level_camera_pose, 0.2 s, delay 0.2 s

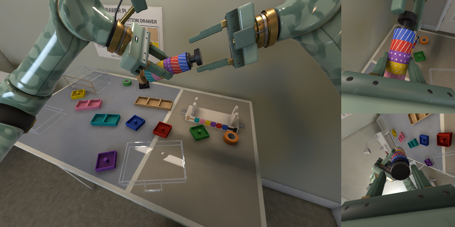R 68 122 333, -90 41 15, 34 87 -35, 60. L -9 165 351, 77 59 22, 0 36 -93, 44. Base. Head 8 45. Camera 389, 0 70 71, 100 0 0
R517531333410541515534587465060 L498541338577559522500536407044 B500500500 E500500

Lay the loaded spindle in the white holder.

R518530333410540515533587465060 L498541338578559522500535406040
